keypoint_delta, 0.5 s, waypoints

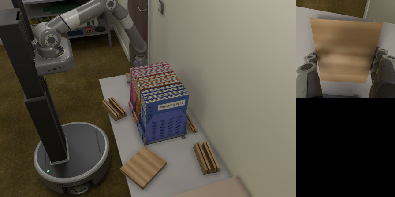R -46 1159 1521, 0 100 0, 92 0 40, 152, tips 0 -96 174, 30 91 178, 0 91 177, -30 91 177. Base. Camera 1181, 1 67 74, 100 -1 0

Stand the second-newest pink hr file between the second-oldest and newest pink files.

R498498500501500628499500372t500523508i500488504m500487505r500487505 B500500500
